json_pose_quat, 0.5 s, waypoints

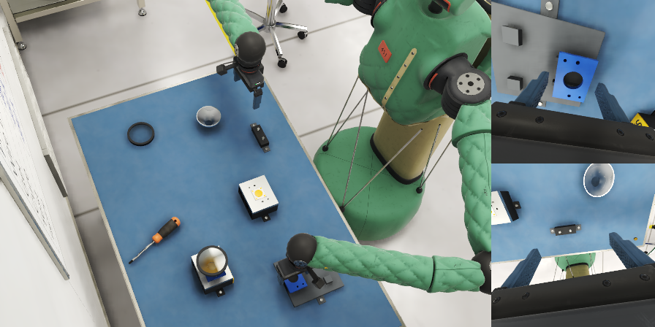R 630 -121 248, 0 0 -100, 0 -100 0, 110. L 756 412 46, 0 0 -100, 100 -9 0, 76. Base. Camera 1253 829 1766, -28 -41 -87, -87 49 5
{"right": {"position": [0.630, -0.121, 0.248], "rotation": [0.001, 1.000, 0.000, -0.001], "gripper": 0.110}, "left": {"position": [0.756, 0.412, 0.046], "rotation": [0.000, -0.740, -0.673, 0.002], "gripper": 0.076}, "base": [0.000, 0.000, 0.000]}

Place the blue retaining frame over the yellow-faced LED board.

{"left": {"position": [0.756, 0.411, 0.034], "rotation": [0.000, -0.740, -0.673, 0.001]}}
